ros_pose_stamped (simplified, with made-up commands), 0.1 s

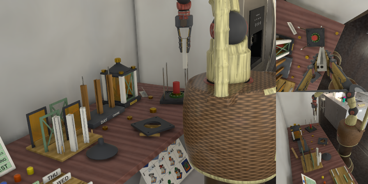R 474 -435 321, 1 0 -100, -90 -43 -1, 22. Base. Camera -476 1175 697, 60 -74 -31, -79 -61 -7
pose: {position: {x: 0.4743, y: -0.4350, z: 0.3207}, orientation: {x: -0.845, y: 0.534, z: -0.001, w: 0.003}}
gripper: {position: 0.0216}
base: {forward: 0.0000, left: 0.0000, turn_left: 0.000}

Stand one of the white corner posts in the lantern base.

pose: {position: {x: 0.4735, y: -0.4355, z: 0.3119}, orientation: {x: -0.845, y: 0.534, z: -0.001, w: 0.003}}
gripper: {position: 0.0099}
base: {forward: 0.0001, left: 0.0001, turn_left: 0.000}
